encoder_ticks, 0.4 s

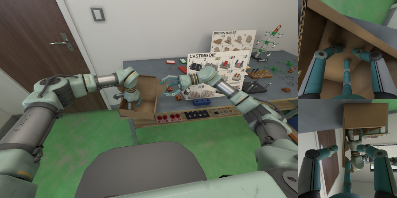R joints 51 49 -48 86 -75 73 37, 548 -166 146, 14 92 -36, -78 33 53, 53, tips 0 -35 146, 31 18 147, -29 17 146. L joints 83 13 -97 80 -128 97 82, 542 28 19, 5 3 -100, 74 67 5, 32, tips 0 22 147, 24 -7 147, -21 -14 147. Torso joints 328. Base. Head -8 48. Camera 100 -13 561, 66 -9 -74, -14 -99 0
2632,2606,1500,3024,1198,2875,2464,53,0,-35,146,31,18,147,-29,17,146,2994,2191,942,2961,594,3147,2979,32,0,22,147,24,-7,147,-21,-14,147,328,0,0,2048,1957,2593

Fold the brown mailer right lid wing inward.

2530,2670,1541,3235,1155,2666,2542,54,0,-35,146,31,18,147,-30,17,146,2978,2192,934,2958,583,3134,2986,45,0,22,147,36,-16,152,-25,-14,149,328,0,0,2048,1957,2593
